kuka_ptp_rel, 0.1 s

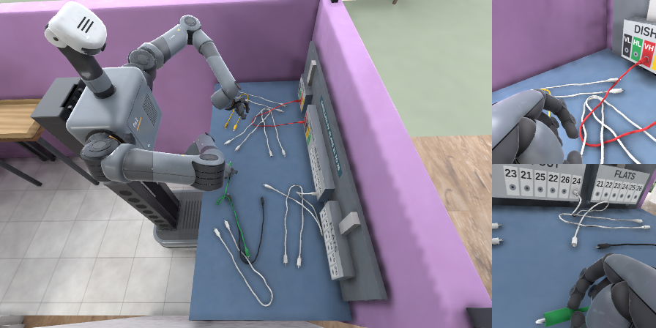R joints 84 27 -112 115 -146 81 -7, 396 -8 36, 23 35 -91, 76 -64 -6, 0, tips 14 38 107, 24 52 109, 6 45 64, -14 43 56. L joints 66 77 -82 123 -134 88 -20, 481 263 137, 39 -13 -91, -12 -99 9, 6, tips 18 -31 107, 25 -62 109, 6 -44 75, -13 -40 67. Torso joints 758. Base. Camera 504 -570 984, -3 53 -85, 100 -1 -4

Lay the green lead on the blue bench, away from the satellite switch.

R: PTP_REL {A1 -1.04, A2 -1.91, A3 0.14, A4 -2.54, A5 -0.07, A6 -0.28, A7 -0.51}
